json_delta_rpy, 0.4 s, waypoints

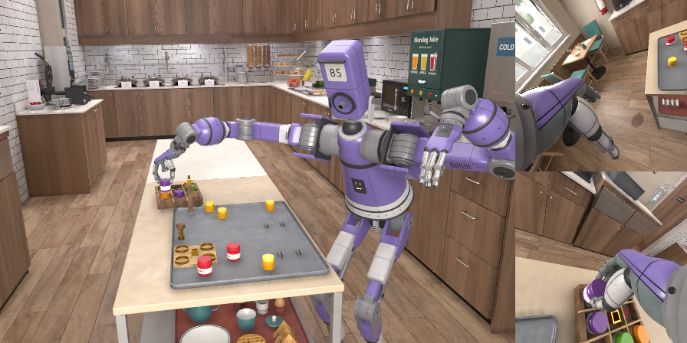R 471 -647 122, 0 0 -100, 39 -92 0, 33, tips 15 22 124, 24 70 125, 6 70 126, -10 43 56. L 389 392 300, 0 0 -100, -100 0 0, 96, tips 15 12 123, 21 -106 124, 4 -106 125, -13 -107 122. Base. Camera 1536 770 632, -73 -63 -27, -65 76 -2

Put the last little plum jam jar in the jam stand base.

{"right": {"position": {"x": -44.0, "y": -66.9, "z": -8.8}, "rotation": {"roll": -0.1, "pitch": -0.3, "yaw": -4.8}, "grip": 0.19, "thumb": {"thumb_x": 3.0, "thumb_y": 20.0, "thumb_z": -5.0}, "index": {"index_x": -1.5, "index_y": -10.4, "index_z": -2.3}, "middle": {"middle_x": -0.2, "middle_y": -10.5, "middle_z": -3.2}, "ring": {"ring_x": 0.0, "ring_y": -0.8, "ring_z": 0.5}}, "left": {"position": {"x": -0.3, "y": 0.0, "z": 0.0}}, "base": {"forward": -0.1, "left": -0.1, "turn_left": 0.0}}
